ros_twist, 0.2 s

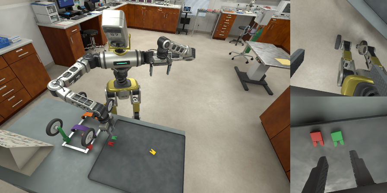R 467 -122 95, 8 22 -97, -94 35 0, 37. L 267 240 388, 0 0 -100, 0 -100 0, 110. Base. Camera 1003 -51 883, -71 19 -67, 22 97 5

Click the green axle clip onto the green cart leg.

right_twist: {linear: {x: 0.002, y: 0.019, z: -0.110}, angular: {x: -0.01, y: -0.02, z: 0.05}}
right_gripper: {position: 0.037}
left_twist: {linear: {x: 0.000, y: 0.000, z: 0.000}, angular: {x: 0.00, y: 0.00, z: 0.00}}
left_gripper: {position: 0.110}
cmd_vel: {linear: {x: 0.000, y: 0.000}, angular: {z: 0.00}}
